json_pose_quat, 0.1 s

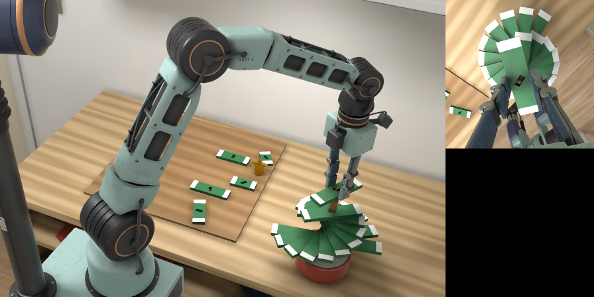R 406 -343 272, 0 0 -100, -55 -83 0, 33. Base. Camera -583 -447 1105, 73 29 -61, 39 -92 4
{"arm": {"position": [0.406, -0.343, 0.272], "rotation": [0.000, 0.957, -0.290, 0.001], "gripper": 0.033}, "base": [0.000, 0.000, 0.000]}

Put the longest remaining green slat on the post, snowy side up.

{"arm": {"position": [0.406, -0.343, 0.262], "gripper": 0.023}}
